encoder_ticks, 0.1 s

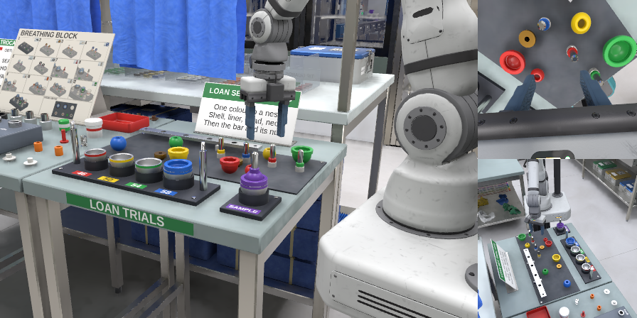R joints 11 11 129 1 39 19, 433 -70 89, 1 1 -100, -51 -86 -1, 63. Torso joints 421. Camera -105 752 359, 57 -76 -32, -80 -60 2
2171,2172,3520,2055,2497,2267,63,421

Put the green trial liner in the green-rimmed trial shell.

2265,2164,3532,2048,2493,2178,63,421
